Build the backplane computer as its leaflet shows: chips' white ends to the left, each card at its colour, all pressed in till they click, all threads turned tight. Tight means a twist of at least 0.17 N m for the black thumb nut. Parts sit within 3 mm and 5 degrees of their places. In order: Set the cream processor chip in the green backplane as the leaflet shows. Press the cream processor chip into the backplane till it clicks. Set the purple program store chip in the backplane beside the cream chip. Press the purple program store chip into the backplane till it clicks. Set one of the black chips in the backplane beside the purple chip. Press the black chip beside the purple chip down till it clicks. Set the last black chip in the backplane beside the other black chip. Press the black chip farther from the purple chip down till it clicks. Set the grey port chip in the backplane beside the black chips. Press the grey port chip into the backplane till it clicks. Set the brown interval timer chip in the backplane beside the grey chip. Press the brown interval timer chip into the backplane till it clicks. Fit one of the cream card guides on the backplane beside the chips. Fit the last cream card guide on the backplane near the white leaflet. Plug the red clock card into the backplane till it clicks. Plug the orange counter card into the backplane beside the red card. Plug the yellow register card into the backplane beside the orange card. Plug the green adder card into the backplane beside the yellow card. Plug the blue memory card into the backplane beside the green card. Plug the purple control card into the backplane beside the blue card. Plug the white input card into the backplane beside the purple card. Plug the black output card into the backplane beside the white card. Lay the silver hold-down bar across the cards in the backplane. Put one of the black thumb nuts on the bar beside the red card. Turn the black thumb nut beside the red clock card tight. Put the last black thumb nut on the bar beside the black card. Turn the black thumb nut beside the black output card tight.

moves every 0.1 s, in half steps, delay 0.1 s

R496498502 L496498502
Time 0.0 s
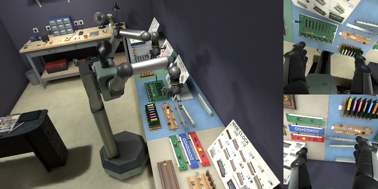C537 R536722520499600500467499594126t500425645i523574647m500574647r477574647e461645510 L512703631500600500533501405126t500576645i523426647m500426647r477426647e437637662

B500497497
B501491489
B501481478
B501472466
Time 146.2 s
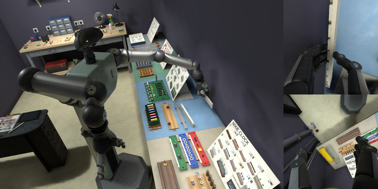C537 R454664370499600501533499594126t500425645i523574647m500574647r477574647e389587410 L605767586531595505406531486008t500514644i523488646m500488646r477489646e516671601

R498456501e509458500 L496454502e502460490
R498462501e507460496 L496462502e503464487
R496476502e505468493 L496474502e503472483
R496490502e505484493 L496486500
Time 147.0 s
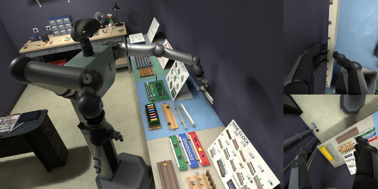C537 R454654370499600501533499594126t500425645i523574647m500574647r477574647e389577409 L605758587531595505406531486008t500514644i523488646m500488646r477489646e516660600

L493496499
L476494487
L454492474
L427490460
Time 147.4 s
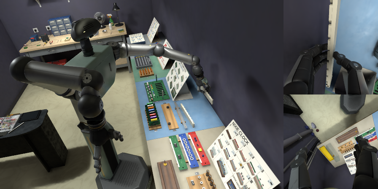C537 R454654370499600501533499594126t500425645i523574647m500574647r477574647e389576409 L604757585531595505406531486008t500514644i523488646m500488646r477489646e515660603

L405490451500502500500
L387490456501502502500
L381492463e475494553
L377492467e475494548
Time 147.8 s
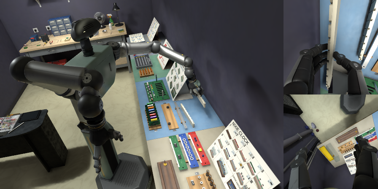C537 R454654370499600501533499594126t500425645i523574647m500574647r477574647e389576409 L585756576531595505406531486008t500514644i523488646m500488646r477489646e509659617

L375494473499500503500e477494540
L373494482
L375494495499502503500
L375494513497502504500
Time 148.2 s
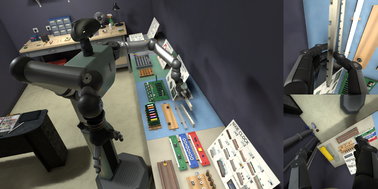C537 R454654370499600501533499594126t500425645i523574647m500574647r477574647e389576409 L558755570530595505406531486008t500514644i523488646m500488646r477489646e504658627

L377496532
L389498555499502503500
L397500576500502504500
L416498593
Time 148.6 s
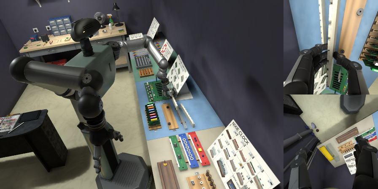C537 R454654370499600501533499594126t500425645i523574647m500574647r477574647e389576409 L532754576529596504405529487008t500514644i523488646m500488646r477489646e493656640

L431498608
L448500615499500503500
L457500621499502503500
L463500623499502503500
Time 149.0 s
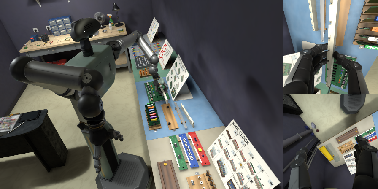C537 R454654370499600501533499594126t500425645i523574647m500574647r477574647e389576409 L517754598527596503405527487008t500514644i523488646m500488646r477489646e472647657

L465500624e402448533
L466500621499500503500e408456521
L465500624e419460513
L466500621501502502500e434462506
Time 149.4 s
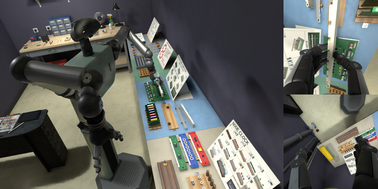C537 R454654370499600501533499594126t500425645i523574647m500574647r477574647e389577409 L509755625525597502404525488008t500514644i523488646m500488646r477489646e450635664

L468506621
L469530613
L475554597498500501500
L482580571
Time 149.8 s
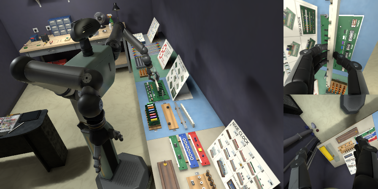C537 R454654370500600501533499594126t500425645i523574647m500574647r477574647e390577409 L502758651524597502404525488008t500514644i523488646m500488646r477489646e439629665

L491592540
L496580520
L497554508
L496524502
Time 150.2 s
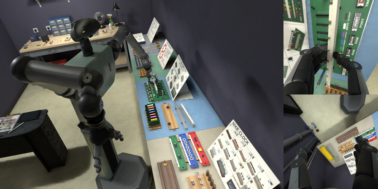C537 R454654370499600501533499594126t500425645i523574647m500574647r477574647e390577409 L500776662524597501404524489008t500514644i523488646m500488646r477489646e450636664

L495504498
hold
hold
hold
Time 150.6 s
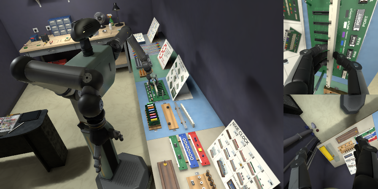C537 R454654370499600501533499594126t500425645i523574647m500574647r477574647e389577409 L500779662524597502404524488008t500514644i523488646m500488646r477489646e453638664

hold
hold
hold
Lm500510496r500508498
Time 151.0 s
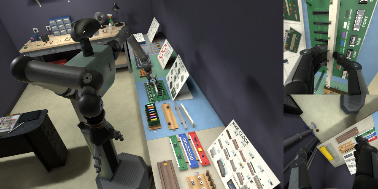C537 R454654370499600501533499594126t500425645i523574647m500574647r477574647e390577409 L500779662524597502404524488008t500514644i523488646m500488646r477489646e453638664

hold
hold
L496504500501500502500
L493510499
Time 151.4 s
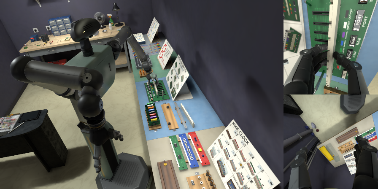C537 R454654370499600501533499594126t500425645i523574647m500574647r477574647e390577409 L500779662524597502404524489008t500514644i523488646m500488646r477488646e453638664

L495510498
L497508499
L497506499
L497504499
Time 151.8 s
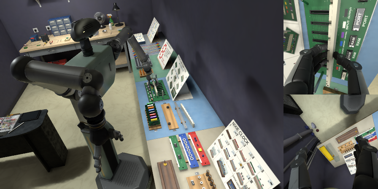C537 R454654370499600501533499594126t500425645i523574647m500574647r477574647e390577409 L499781662523597502403523489008t500514644i523488646m500488646r477489646e455640663

L497502499
hold
hold
hold
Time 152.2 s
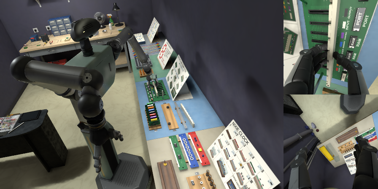C537 R454654370499600501533499594126t500425645i523574647m500574647r477574647e390577409 L499783662523597502403523489008t500514644i523488646m500488646r477489646e456641663

hold
L497504499
L498510501501500502500
L498514501
L497516499
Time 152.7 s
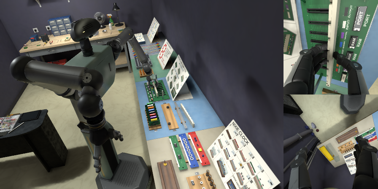C537 R454654370499600501533499594126t500425645i523574647m500574647r477574647e390577409 L499784662522597502403523489008t500514644i523488646m500488646r477489647e457642663

L496516497
L495514498t500488495i500507498m500507497r500507497
Lt500496498i500502499m500503499r500502499
Lt500501500i500499500m500499500r500499500
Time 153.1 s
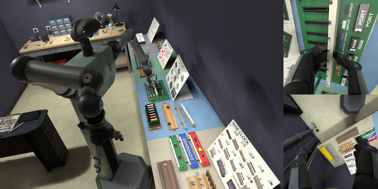C537 R454654370499600501533499594126t500425645i523574647m500574647r477574647e390577409 L499788662522597502403523489008t500514644i523488646m500488646r477489646e460644662

hold
Lt500501500i500499500m500499500r500499500
Lt500501500
Lt500503500i500498500m500498500r500497500
Lt500507500i500494500m500493500r500492500
Li500493500m500492500r500492500
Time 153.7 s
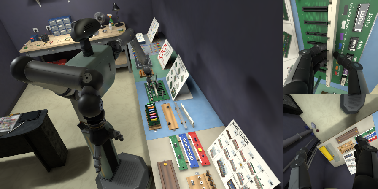C537 R454654370499600501533499594126t500425645i523574647m500574647r477574647e390577409 L499788662522597502403522489013t500516644i523485646m500485646r477486647e460644662

L500498500i500495500m500495500r500495500
L500494500i500498500
L500476500
L501454497t500501501i500499500m500499500r500499500
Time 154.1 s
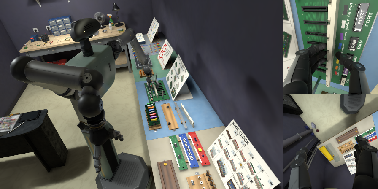C537 R454654370499600501533499594126t500425645i523574647m500574647r477574647e390577409 L499788662522597502403522489026t500522644i523479646m500479646r477479647e460644662

L509434482
L521422461501498502500
L535416440499498503500
L543418425500498504500
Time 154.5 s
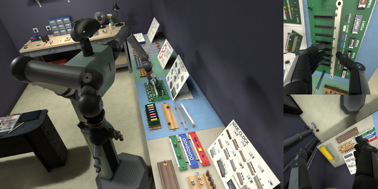C537 R454653370499600501533499594126t500425645i523574647m500574647r477574647e390577409 L501775658522598503403522488027t500523645i523478646m500478646r477478647e451637664

L552434412500498504500
L559454404498496505500
L561478398499496507500
L564498395
